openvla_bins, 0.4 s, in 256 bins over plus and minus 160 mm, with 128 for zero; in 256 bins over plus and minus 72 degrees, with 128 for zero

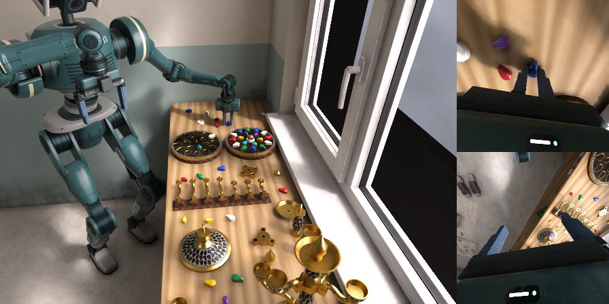R -352 -115 935, 0 82 57, 65 -43 62, 110. L -2 -145 1597, 0 82 57, 99 6 -9, 21. Base. Camera 1505, 0 -82 -57

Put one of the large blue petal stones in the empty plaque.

128 128 128 128 128 128 255 128 125 126 128 128 128 25 128 128 128
